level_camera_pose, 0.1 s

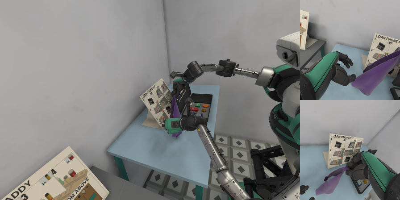R 110 358 746, -18 98 10, -26 -14 95, 0, tips 15 40 125, 24 50 125, 6 49 126, -10 43 56, -22 42 51. L 55 479 639, 5 65 76, 100 0 -7, 27, tips 15 -26 124, 24 -69 125, 6 -68 125, -10 -40 66, -22 -39 60. Base. Camera 669, -6 44 90, 99 15 0
R527589436482598510474486595000t500500500i500500500m500500500r500500500l500500500 L514620410505565576600500493027t500500500i500500500m500500500r500500500l500500500 B500500500

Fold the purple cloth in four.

Rt501516494i497494497m500492496 L513621412507564577600500492025t500498500i500502500m500501500
